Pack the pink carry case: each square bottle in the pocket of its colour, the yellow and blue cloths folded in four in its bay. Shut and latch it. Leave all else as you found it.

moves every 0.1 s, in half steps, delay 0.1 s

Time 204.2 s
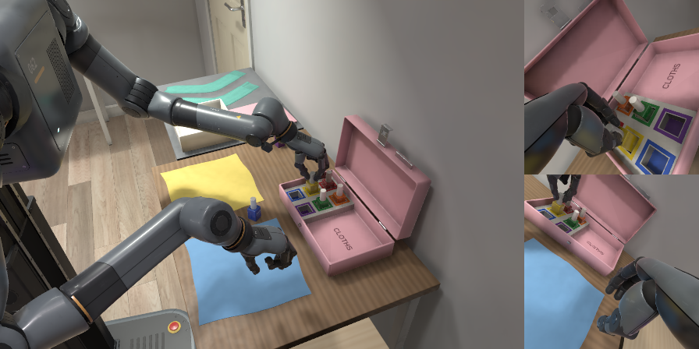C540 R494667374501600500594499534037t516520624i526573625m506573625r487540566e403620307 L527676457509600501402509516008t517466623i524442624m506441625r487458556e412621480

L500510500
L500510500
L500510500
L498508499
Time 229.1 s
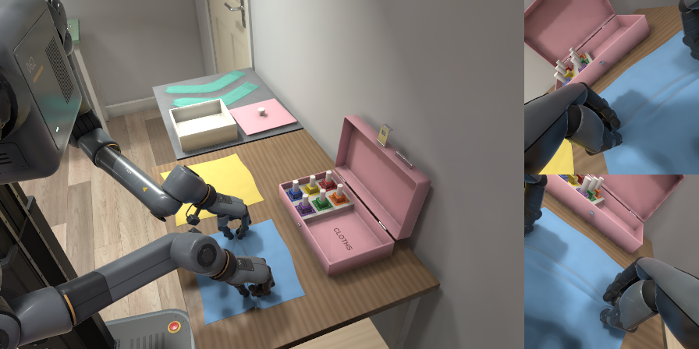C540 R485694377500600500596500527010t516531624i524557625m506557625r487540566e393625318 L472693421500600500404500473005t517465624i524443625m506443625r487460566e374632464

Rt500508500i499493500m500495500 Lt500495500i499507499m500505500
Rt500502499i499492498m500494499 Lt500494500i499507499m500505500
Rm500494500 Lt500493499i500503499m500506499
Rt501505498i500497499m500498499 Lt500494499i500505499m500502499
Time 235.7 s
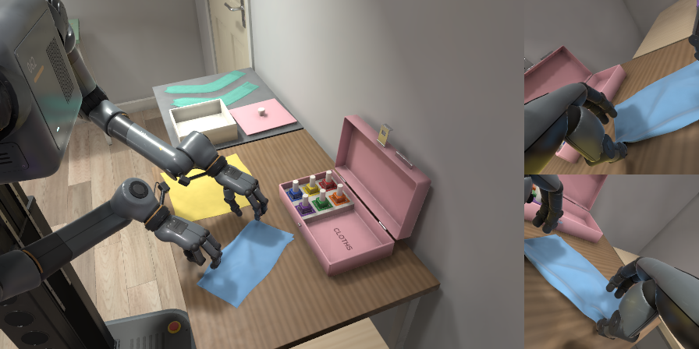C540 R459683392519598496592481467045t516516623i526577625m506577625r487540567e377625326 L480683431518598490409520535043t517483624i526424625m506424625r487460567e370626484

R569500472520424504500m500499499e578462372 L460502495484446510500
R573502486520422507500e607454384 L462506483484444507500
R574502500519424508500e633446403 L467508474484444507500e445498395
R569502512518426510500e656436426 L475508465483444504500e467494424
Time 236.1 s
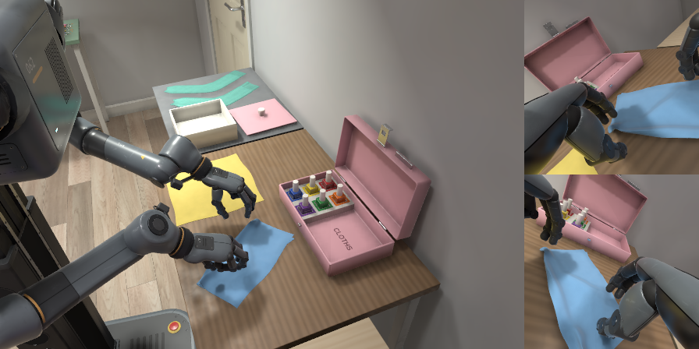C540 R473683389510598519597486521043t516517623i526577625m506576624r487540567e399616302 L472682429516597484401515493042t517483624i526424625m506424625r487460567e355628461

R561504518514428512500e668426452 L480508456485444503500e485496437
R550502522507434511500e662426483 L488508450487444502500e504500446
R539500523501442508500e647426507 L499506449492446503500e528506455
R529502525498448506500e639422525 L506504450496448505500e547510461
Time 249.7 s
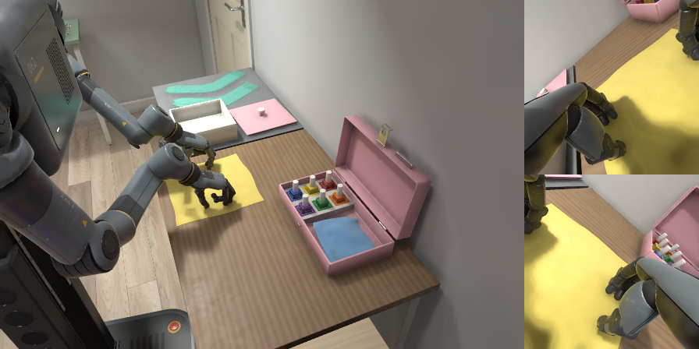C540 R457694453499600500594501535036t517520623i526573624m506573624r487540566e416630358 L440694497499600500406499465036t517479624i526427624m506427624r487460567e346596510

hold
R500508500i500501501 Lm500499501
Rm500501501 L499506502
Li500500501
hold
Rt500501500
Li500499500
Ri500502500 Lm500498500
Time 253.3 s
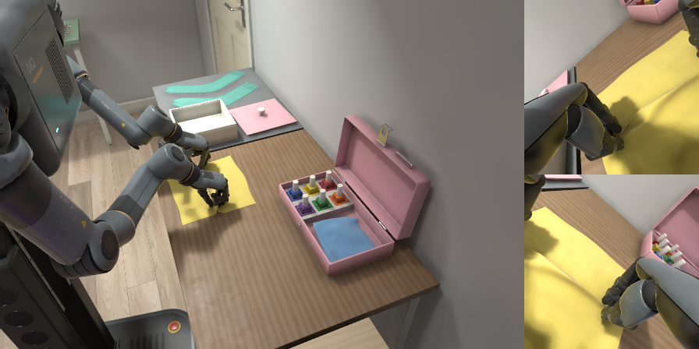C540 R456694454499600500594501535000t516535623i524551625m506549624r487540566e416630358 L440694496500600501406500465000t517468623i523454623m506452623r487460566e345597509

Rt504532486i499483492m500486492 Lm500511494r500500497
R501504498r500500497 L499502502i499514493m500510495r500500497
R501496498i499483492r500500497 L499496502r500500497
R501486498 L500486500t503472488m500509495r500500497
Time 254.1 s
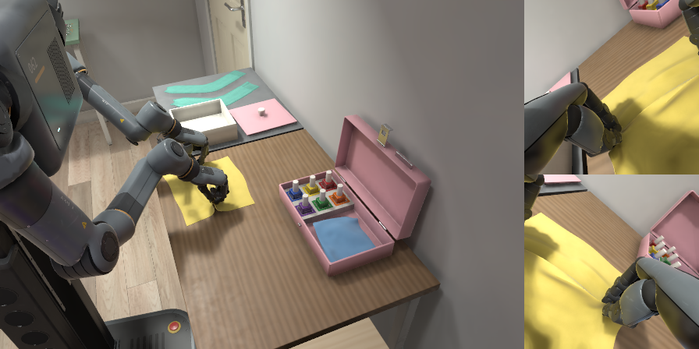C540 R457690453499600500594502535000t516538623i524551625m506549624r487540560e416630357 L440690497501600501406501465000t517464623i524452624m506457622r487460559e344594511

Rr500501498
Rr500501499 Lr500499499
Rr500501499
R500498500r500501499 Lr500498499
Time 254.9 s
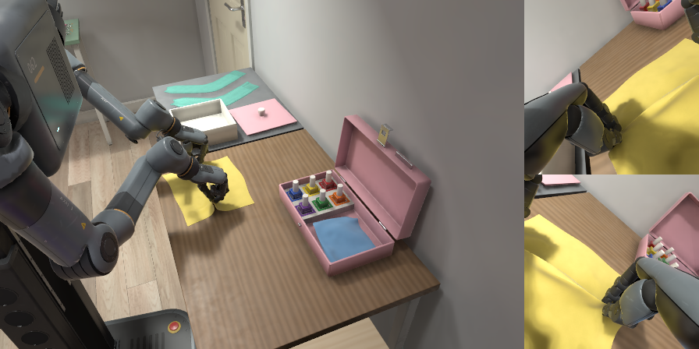C540 R457689453499600500594501535000t516538623i524551625m506549624r486543556e416630357 L440689497501600501406501465000t517464623i524452624m506458622r486457556e344593511

R501496496 L499494502
hold
R501498498
hold
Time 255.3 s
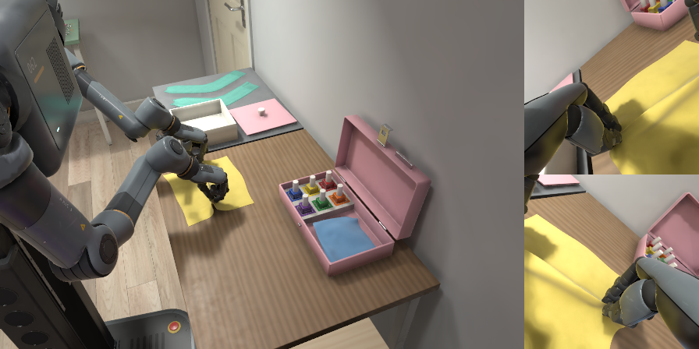C540 R457688453499600500594502535000t516539623i524551625m506549624r486543556e416630356 L440688497501600501406501465000t517464623i524452624m506458622r486457556e344592512

hold
hold
R504478501501500498500 L506476500
R509452502500500497500 L513452498499500502500
R514430502 L518430497e515450534
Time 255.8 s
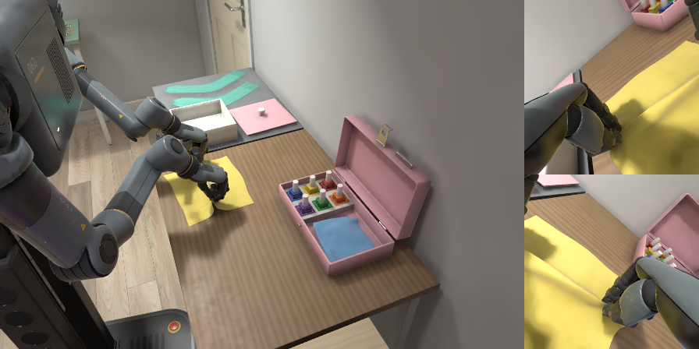C540 R457686453499600500594501535000t516539623i524551625m506549624r486543556e416630356 L440686497501600501406501465000t517464623i524452624m506458622r486457556e344591512

R520416504 L521416497e517440536
R528416508500496500500i499483493 L525418495500498500500e519446530
R536426510500492500500 L525430492500492500500e520462523
R545454515500478500500 L510454488500476500500e506502502
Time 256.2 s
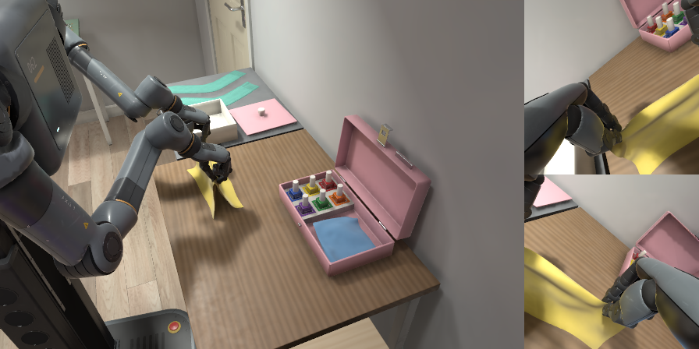C540 R462669454500600500593500536000t516538623i524550625m506549624r486543556e418629357 L445669497500600500407500464000t517464623i524452624m506458622r486457556e347580519

R554478523500462500500t505532485i499483492m500486492 L494480479499462502500
R557492525500454500500e565478495 L488494474499456502500
R557496528501454498500e580466492 L491496471502454501500
R556498533501454498500e586456498 L498500469502454501500
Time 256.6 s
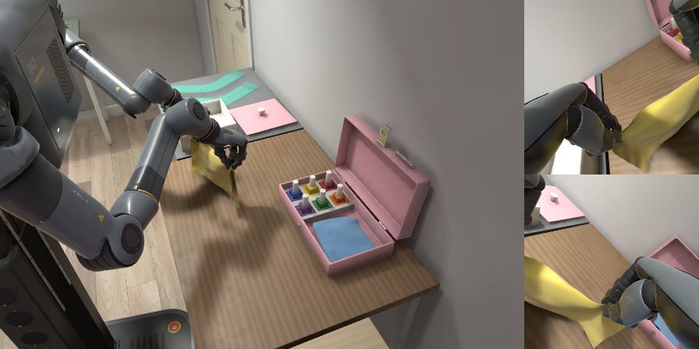C540 R473662458500600499581501558000t516538623i524550625m506549624r486543556e429626358 L445662493500600499419500442000t517464623i524452624m506458621r486457556e347585517

R554500536500454500500e574456509 L503502466500454500500
R548504536502454501500e559458517 L503504463502454501500
R539506531502458501500 L501508459502458501500
R526516507502470501500 L500520450500470500500
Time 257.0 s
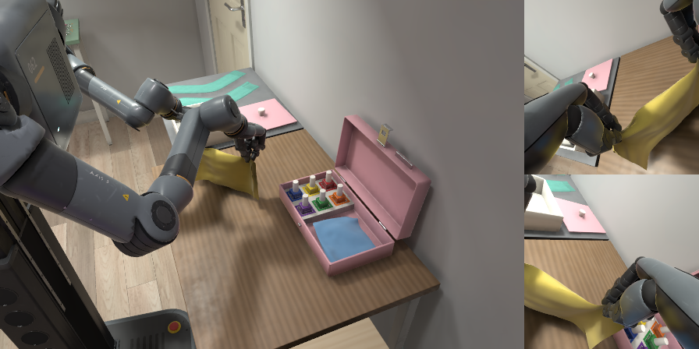C540 R484662466500600499556501583000t516538624i524549624m506549624r486543556e446617360 L445662486500600500444500417000t517464623i524452624m506458621r486457556e350603507

R510532479503482500500 L499532446502482501500
R497542455508492497500 L491540443507492498500
R486546443514498493500 L484546439512498495500
R481548436518500492500 L482548438516500493500e513528466
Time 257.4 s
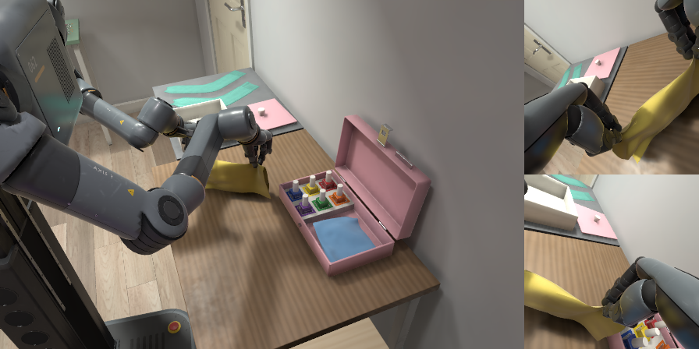C540 R488668463501600502542498591000t515538624i524549624m506549624r486543556e448615356 L444668475501600502458502409000t517464623i524452624m506458621r486457556e355615497

R481546436519500493500 L482546438518502492500e517528465
R483546440519500493500 L483546443518502492500e514528462
R486546446518500492500 L485546447518500492500e515526458
R485546450518500492500 L485544450516500493500e517524456
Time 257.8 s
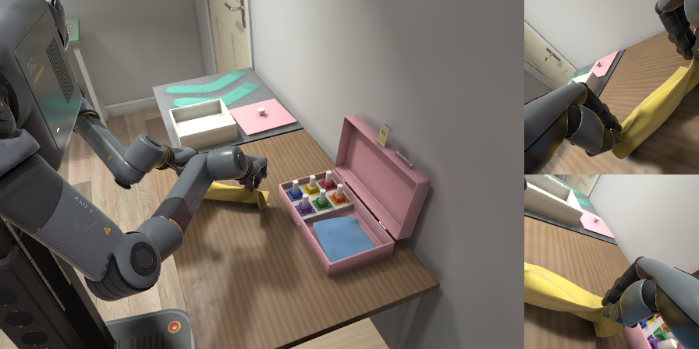C540 R484678450507599515542483589000t515538624i524549624m506549624r486543556e438622339 L441679462507598516458517411000t517464623i524452624m506458621r486457556e358622489

R485544453518500492500 L486544451516500493500
R487540457515500492500 L487538457514500493500
R492534464512500495500 L490532465510500495500
R494520479507500498500 L494518482505500497500
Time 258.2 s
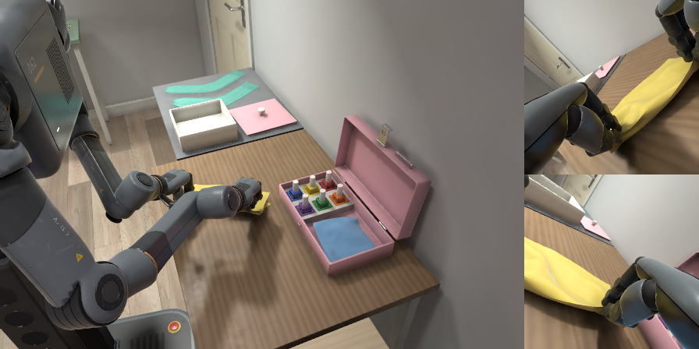C540 R481688440514595528540469586000t515538624i524548624m506549624r486543556e426626330 L438688451513595528460531414000t517464623i524452624m506458621r486457556e362627479

L498506496
hold
hold
hold
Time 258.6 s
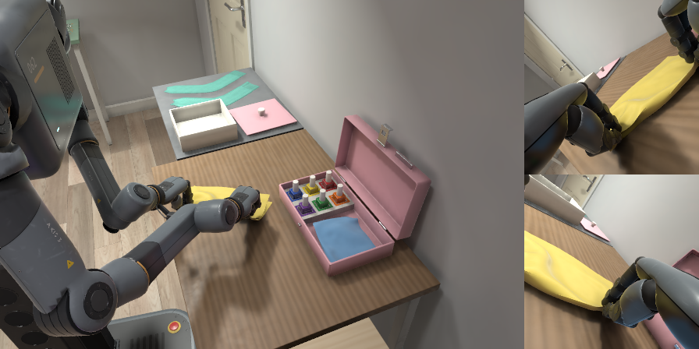C540 R480690437514594531540466585000t515538624i524548624m506549624r486543556e424626329 L437690449515594530460534415000t517464623i524452624m506458621r486457556e363628476

R500500500
hold
hold
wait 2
Rt505530486i499486493m500487492 L500500497t503473488i499514493m500507495
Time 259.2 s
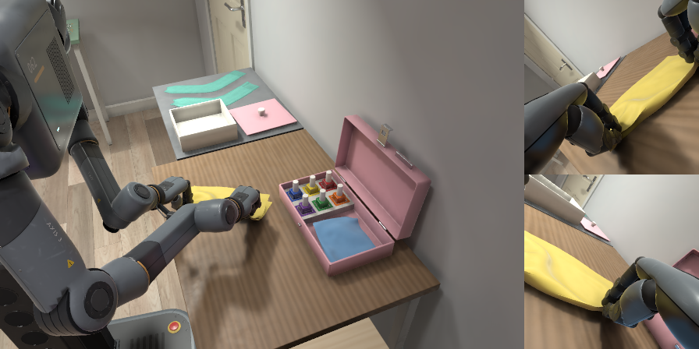C540 R480690438514594531540466585000t515538624i524548624m506549624r486543556e424626329 L437690449515594530460533415000t517464623i524452624m506458621r486457556e363627476

R500500497t503514494i500500499m500500497r500499504 Lt502488495i500500499m500493500r500502504
R500500494t502492499i502518501m500518501r500497507 L498498496t500508500i502481502m500475504r500500506
R498496493t502480500i503528501m500522501r500499506 L498496493t500519501i502475501m500472504r500502508e492502488
R496492489t501476501i502522500m500520501r500500506 L496492489t498524502m500477502r500501506e487502481
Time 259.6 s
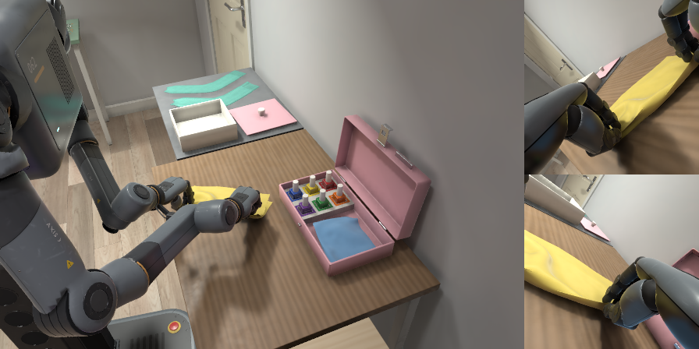C540 R480690437514594531540466585014t517533623i525563625m506563625r487540562e424626328 L437690448515594530460533415014t518468623i525438625m506438625r487458562e362628475

R496484486496500502500t500484501i501514499m500514500r500500505 L495486488497500503500t499515501i501486499m500485500r500501504e483500486
R498468496485502508500t500494500i500504499m500507500 L498470496486502507500m500492500r500501503
R500460503478506513500 L505458512477508509500t500501500m500496500
R492470493486522517500 L516470540476534503500
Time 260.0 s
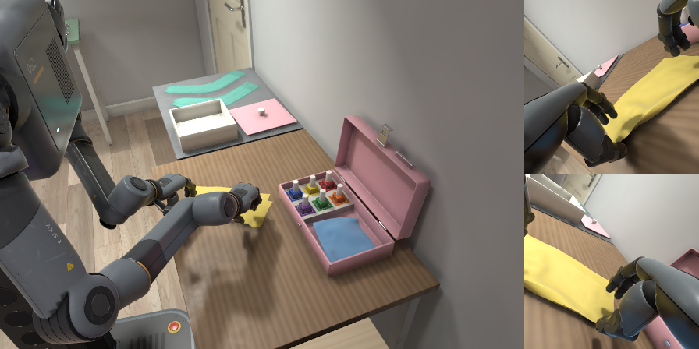C540 R480685435511596524542474587042t517517624i526576624m506576625r487540567e426624325 L436685447512597523458526413042t517483623i526425625m506424625r487460566e359627474

R483488477497542519500 L524488561481560494500
R470498477503552518500e396532516 L533496566482572490500e499408649
R465502483506556518500 L543500561482576490500e521392642
R461504493510556516500 L554502551480576493500e534392617
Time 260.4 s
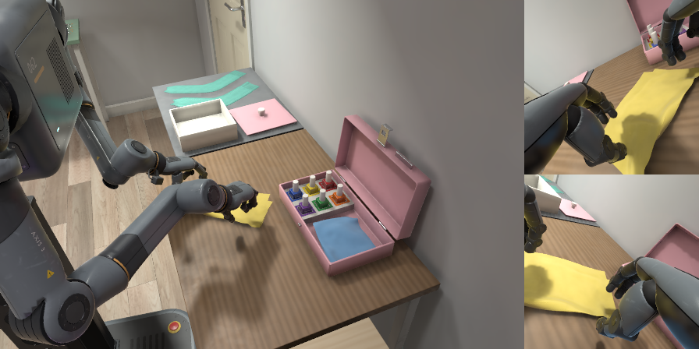C540 R475682431504598520570483570043t517517623i526576624m506576625r487540567e415628327 L443682458520598502424516437042t517483623i526424624m506424624r487460567e355614499

R458508503511556515500e388514554 L560502544480574496500e545404589
R456508518510558513500e417506550 L562502532480574499500e553426564
R456506530509558511500e447502549 L560502520482572503500e559448542
R459506544508560509500t500501500e473500559 L554500507489568507500e575464530
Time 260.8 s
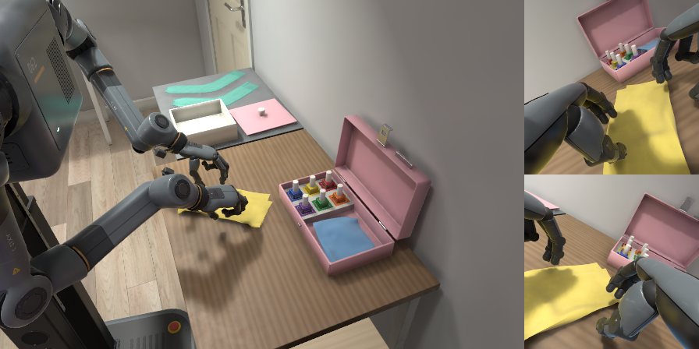C540 R466683433503596526594489532043t517517623i526576624m506576625r487540567e392631337 L455684465515596478402512486042t517483623i526424624m506424624r487460567e365594519

R466504552503562508500e500502568 L548500496496564507500e590468524
R478502550500554506500e514502567 L538500493499554504500
R489500541500540503500e519500558 L525500492499540504500
R493500523500520503500e514498533 L512500495500522503500
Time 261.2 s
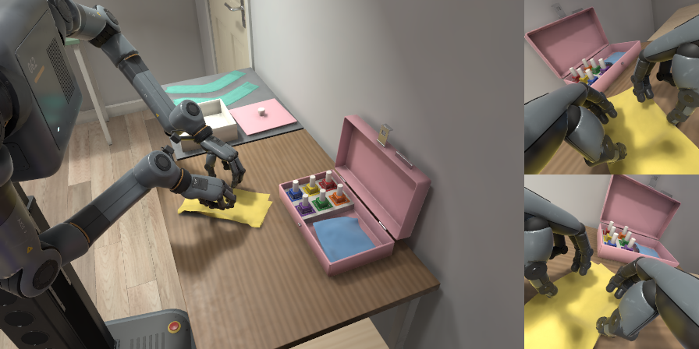C540 R460684443510596526599493489042t517518623i526576624m506576625r487540567e390631351 L463684463499596472405508530042t517483623i526424624m506424624r487460567e382587524

hold
R497500497500500500500
L498500499
R500500500
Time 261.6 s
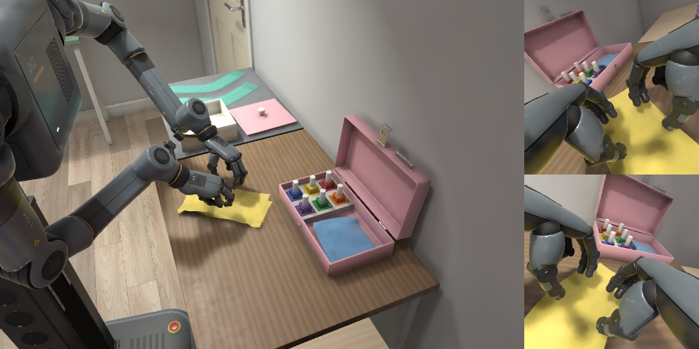C540 R459684444511596526598493484042t517518623i526576624m506576625r487540567e392631355 L464684463496596472407507536042t517483623i526424624m506424624r487460567e386586525

hold
hold
R502512501 L500510500
R502534504502498501500 L500530503500498500500
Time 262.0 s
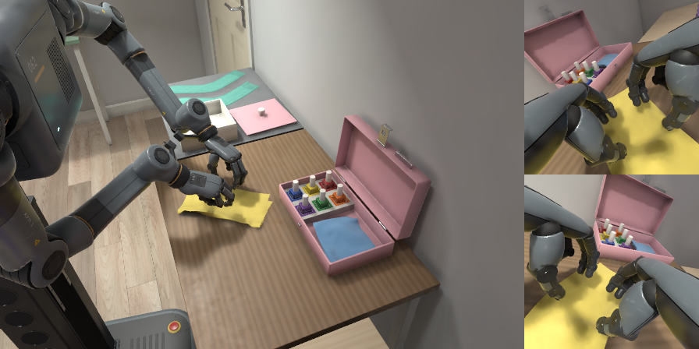C540 R459685445511596525598493484042t517518623i526576624m506576625r487540567e392631356 L464685463496596472407507536042t517483623i526424624m506424624r487460567e386587524

R503546505502496504500 L500540503500496500500
R503540505 L499536502
R503526503500500500500 L500526500
R502514501 L500514497
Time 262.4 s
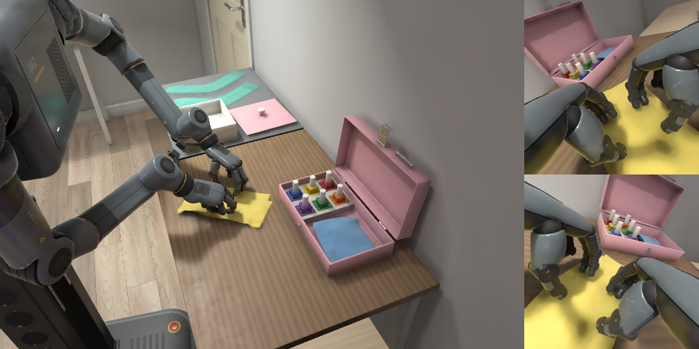C540 R460693446508596526599495486042t517518623i526576624m506576625r487540567e394631357 L464692463497596472406507534042t517483623i526424624m506424624r487460567e385593522

R500508500 L500508497
L500506497
L500506500
L500508500
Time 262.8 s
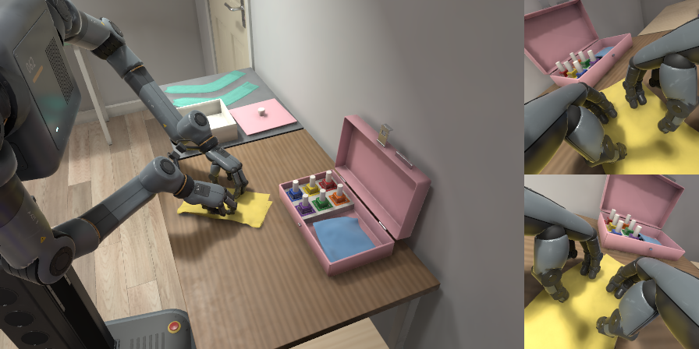C540 R460694446509596526599495485042t517518623i526576624m506576624r487540567e395631357 L464694463497596472406507534042t517483623i526424624m506424624r487460567e385595520

R500508500t499499500
Lt500499500
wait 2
Rt500504500i500496500m500495500 Lt500495500i500504500m500505500
L500506500
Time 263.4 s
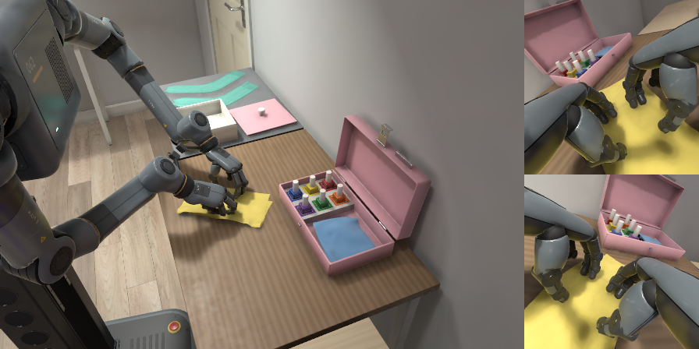C540 R460694446509596526599495485042t517518623i526576624m506576624r487540567e395631357 L464694463497596472406507534042t517483623i526424624m506424624r487460567e385595521

Ri500496500 Li500504500
Rt500504500i500496500m500496500 Lt500496500i500504500m500505500
Ri500496500m500496500 Li500504500
Rt500504500i500496500m500496500 Lt499496500i500504500m500504500
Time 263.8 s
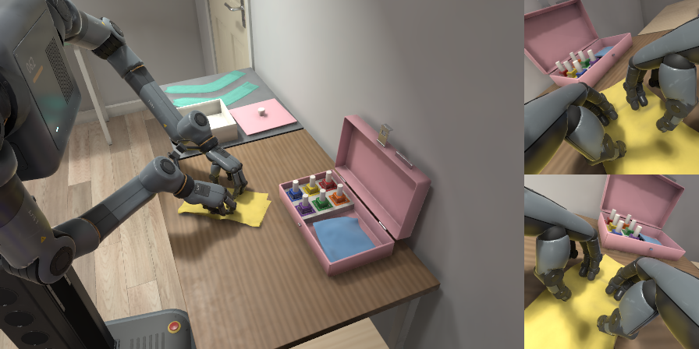C540 R460694446509596526599495485034t517521623i526571624m506572624r487540567e395631357 L464694463497596472406507534034t517479623i526429624m506429624r487460567e385595521

Ri500496500m500496500 Lt499496500i500504500m500504500
Rt499504500i500496500m500496500 Lt499496500i500504500m500504500
Rt499504500i500496500m500496501 Lt499496500i500504500m500504500
Rt499504500i500496500 Lt499496500i500504500m500504500
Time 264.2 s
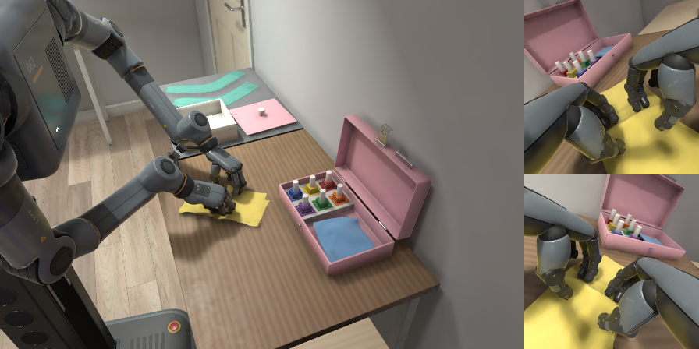C540 R460694446509596526599495485026t518524623i525566624m506567624r487540567e395631357 L464694463497596472406507534026t517476624i525434624m506434624r487460567e385595520

Rt500504500i500496500m500496501 Lt500495500i500504500m500504500
Rt500504500i500496500m500496500 Lt500495500i500504500m500504501
Rt500504500i500496500m500496500 Lt500495500i500505500m500504501
Rt500504500i500496500m500496500 Lt499495500i500505500m500504501
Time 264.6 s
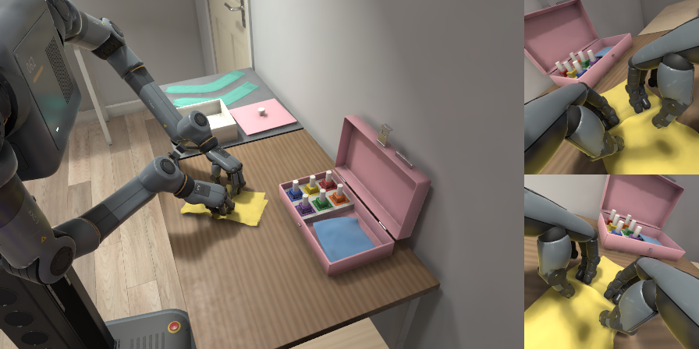C540 R460694446509596526599494485016t517529624i525561624m506562624r487540567e395631357 L464694463497596472406507534016t517471624i525439625m506439624r487460567e385595520

Rt500504500i500496500m500496501 Lt499495500i500505500m500505500
Rt500504500i500496500 Lt500495500i500505500m500505500
Rt500505500i500496500m500499501 Lt500495500i500505500m500505500
Rt499505500i500495500m500502500 Lt500494500i499505500m500505500
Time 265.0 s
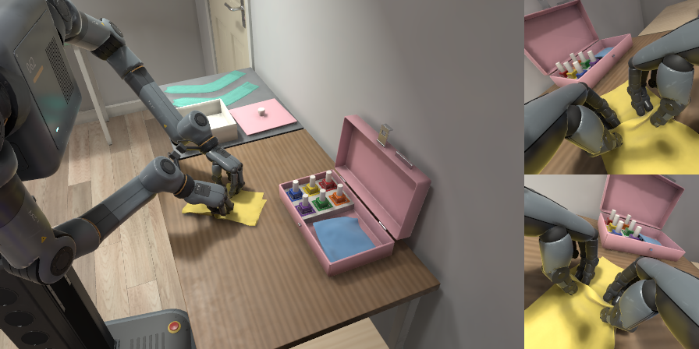C540 R460694446510596526599494485008t517533624i524557625m506558624r487540567e395631357 L464693462497596472406507534005t517466624i524445625m506444624r487460567e384595520

Rt499505500i500495500 Lt500494500i499506500m500499500
Rt500506500i499494500 Li499506499
Rt500506500i499494499 Lt501486495i499508497m500507497r500500498
Rm500502501 Lt502475490i499513495m500514495r500500497
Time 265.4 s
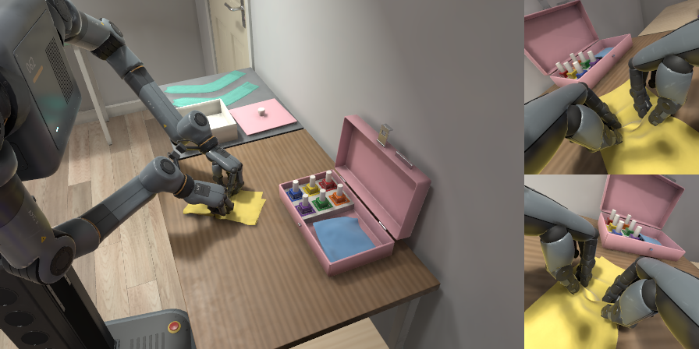C540 R460694446509596526599494485004t517536624i524553625m506560624r487540567e395631357 L464693463497596472406507534002t517464625i524448625m506443625r487460567e384595520

Rt501514495i499492497m500495499r500500498 Lt504466484i499518492m500518492
Rt503526489i499485494m500489496r500500497 Lt504467484r500500497
Rt504534483i498480491m500485493 Lr500500497
Rm500488494r500500497 Lm500514492r500500497
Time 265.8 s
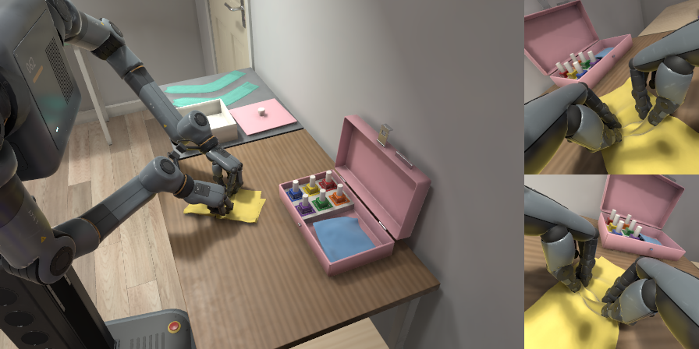C540 R460694447509596527599495485000t517538624i524552625m506556623r487540565e395631357 L464693462497596472406507534000t517462624i524448625m506448624r487460563e384595520

R501504496r500500497 L497506503r500500497
R501496496r500500497e507502492 L497498503r500500497
R500486497r500500497e515504486 L497488503
R501476498m500491496r500500497e513502488 L500476503r500499498
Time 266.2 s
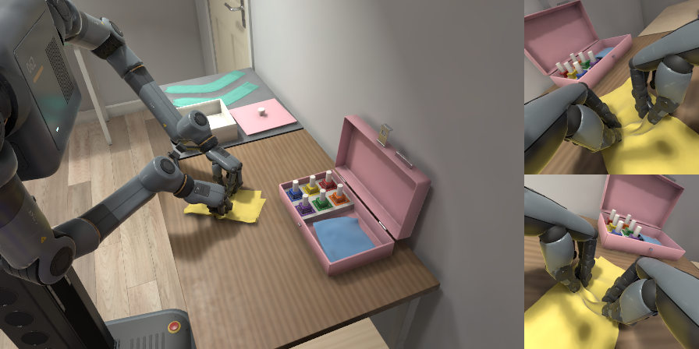C540 R460693446509596527599495485000t517539624i524553626m506555622r487540562e396631357 L464693463497596472406507534000t517462624i524448625m506449624r487460560e384594521

R498478499 L502476501r500499498
R498488499r500501497 L500488500
Lr500499499
hold
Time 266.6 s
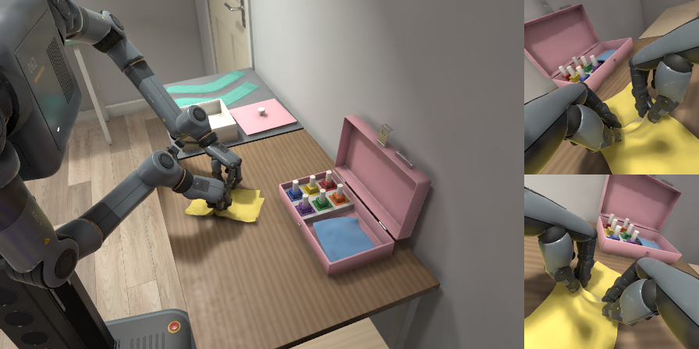C540 R460689446509596526599495485000t516539624i524553626m506554622r487541559e397632355 L464689463497596472406507534000t517462624i524448625m506449624r487459558e385591523

Rr500501499 Lr500499499
R504488495501498498500 L504488498499500502500r500499499
R509464489503498497500r500501499 L510464495499498502500
R516442482501496498500 L516440487499496502500
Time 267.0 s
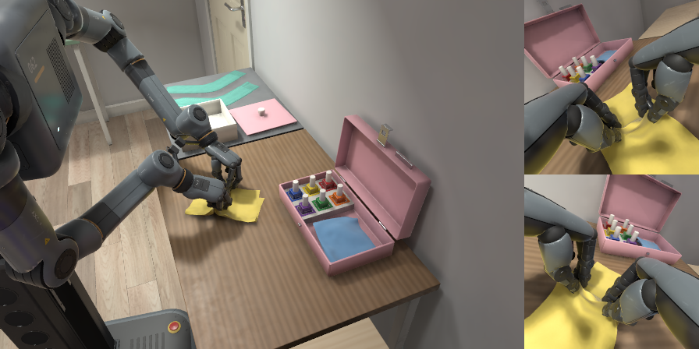C540 R460688446509596527599494486000t516539624i524553626m506554622r487542557e397632355 L464688463496596472406507534000t517462624i524448625m506449624r487458557e386590523

R524424476500496500500 L521422481499496502500
R532414469500496500500e522502469 L528414477500496500500
R537414466500494500500e553502456 L533414473500494500500
R551426456500488497500e557498449 L543424463498488499500
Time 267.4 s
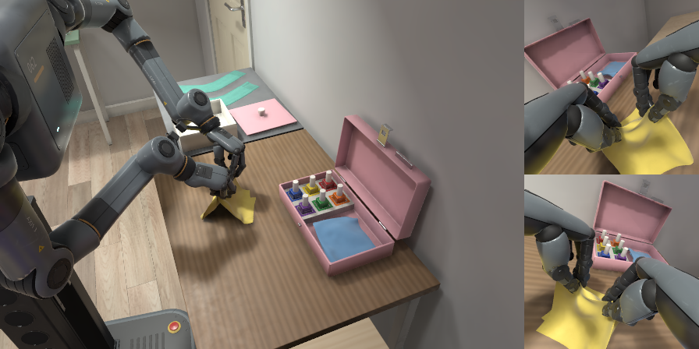C540 R466670440509595528599494489000t516539624i524553626m506554622r486543556e401632347 L470670458497595470405507530000t517462624i524448625m506449624r486457556e396572527

R569442441498480493500e551494438 L557440449500480494500
R582458428498474493500e550488427 L565456437501474493500
R591470422498470493500 L571468429501470493500i498519492
R597476420499470492500 L574476426501470493500
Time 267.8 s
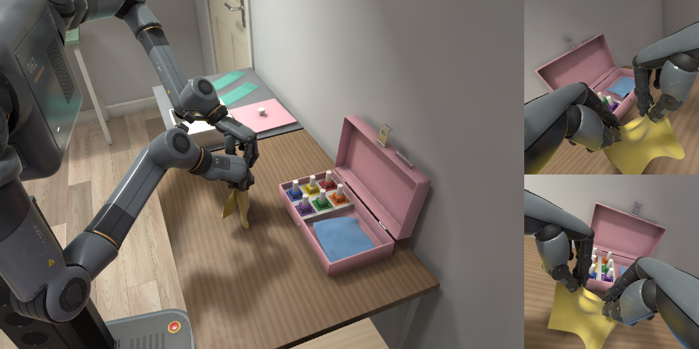C540 R479659430508595529599490503000t516539624i524553626m506554622r486543556e410631336 L480659448504595470402510517000t517462624i524448625m506449624r486457556e405570525

R600480420501472490500 L575480425502470491500e581536451
R597480420501472490500 L575480425502470491500t504467485
R597480420501470490500 L575478422502470491500
R601482428502472489500e566434430 L578480430503470490500t504467484
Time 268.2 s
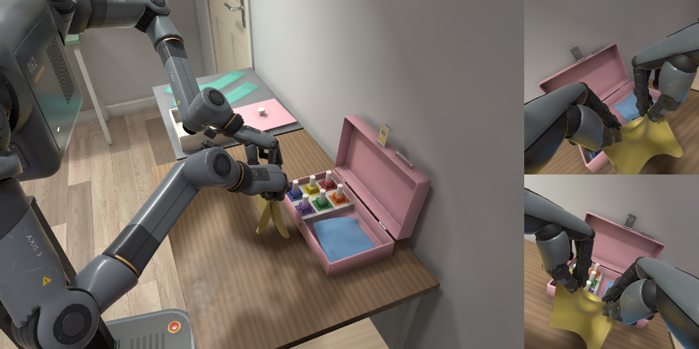C540 R500654413508595531595484525000t516539624i524553626m506554622r486543556e421623319 L497654431516595472401516495000t517462624i524448625m506449624r486457556e423578515

R609484443505476488500 L586486442505472488500i498519491m500514492
R612490464505484485500 L595492466506480484500e553522429
R610498492506494481500 L599500495506492481500e538512446
R603508509506498481500 L598506515506498481500e525512458
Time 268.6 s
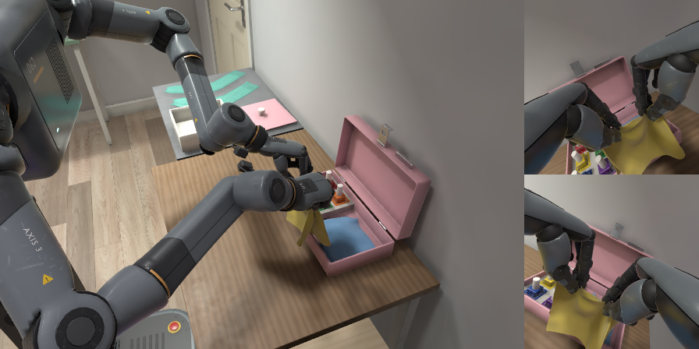C540 R522650402510593535587475542000t516540624i524553626m506555623r486543556e436610309 L517650419529593479406525478000t517461624i524448625m506449624r486457556e437585499

R594514520507500482500 L591514526507498482500e517516462
R585522520506502484500 L583520526506498484500e513518461
R578530520503502487500 L573528526503500487500e510522461
R568536519503502490500 L564536526503500490500e505528460
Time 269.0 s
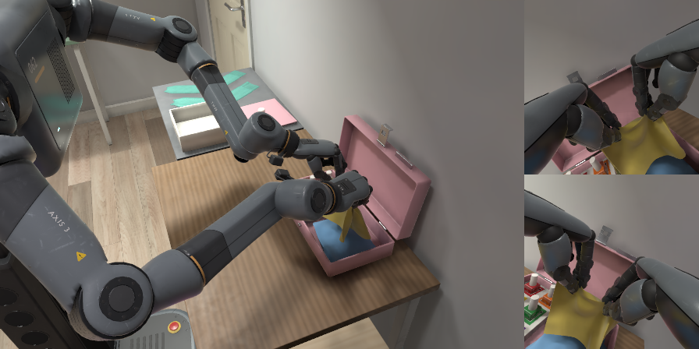C540 R543653406521590539583462541000t516540624i524553626m506554622r486543556e445611320 L538653423541590484410537478000t517461624i524448625m506449624r486457556e441588490

R558542518503502490500 L556540524503500490500e505530454
R528542508502502491500 L527540515503500490500e499528465
R485538493502500494500 L484538500e489526488
R457538479501500496500 L455536488501498496500e483524504
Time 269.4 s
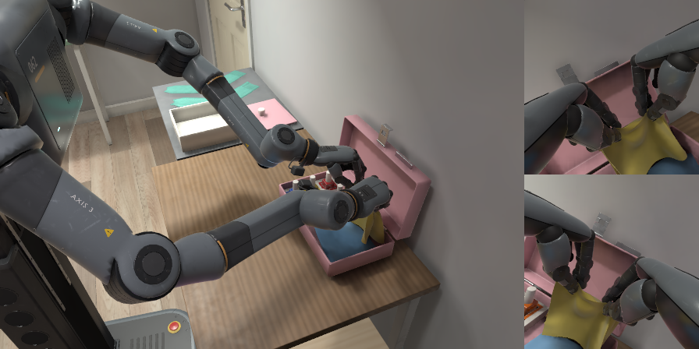C540 R555662410528587541580455540000t516540624i524553626m506554622r486543556e448613332 L549662427548587486413545480000t517461624i524448625m506449624r486457556e442594481

R450536475501502496500 L446536483
R453540478 L451540484503500497500
R457548482500500497500 L455546488
R462550483500500497500 L461548490501500498500
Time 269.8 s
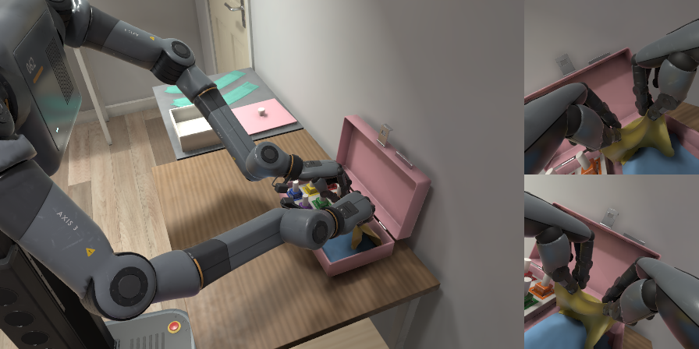C540 R544670406530586542579453540000t516540624i524553626m506554622r486543556e437620330 L538670422550586487414547480000t517461624i524448625m506449624r486457556e438600481

R466548484501502498500 L465546491
R471542485501502498500 L468542494503500497500e488520487
R474540488501500498500 L471540494e492516485
R482532490500500497500 L481530497501500498500
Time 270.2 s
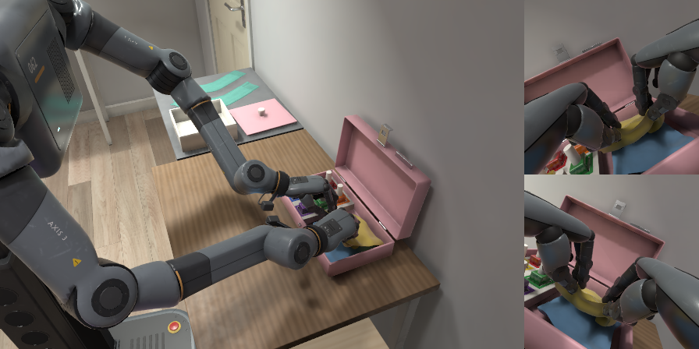C540 R537679403532585543578451539000t516540624i524553626m506554622r486543556e430624331 L531679420552585487415549480000t517461624i524448625m506449624r486457556e435605478

L492516501
R498508496
hold
hold
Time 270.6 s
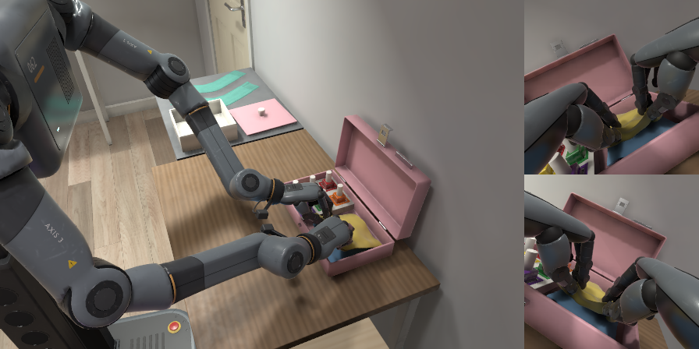C540 R536681403533584543578450539000t516540624i524553626m506554622r486543556e429625332 L530682419552584487415549480000t517461624i524448625m506449624r486457556e435605477

R500502497t504527487i499483493m500494496r500500501 L499500504t503472487i499517493m500511494r500500501
R503500497t502508496i500499498m500505500r500499505 L502498504t501489495i500500499m500498498r500501504
R504498498t501485500i502517500m500517502r500498508 L502498504t500511499i501487500m500485500r500503507
R503498497t500476500i502522499m500519502r500500507 L502496504t500519500i502482500m500479501r500501506
R498492499t500473501i502521499m500518502r500500506 L499490502t500522500i502482499m500479501r500500506
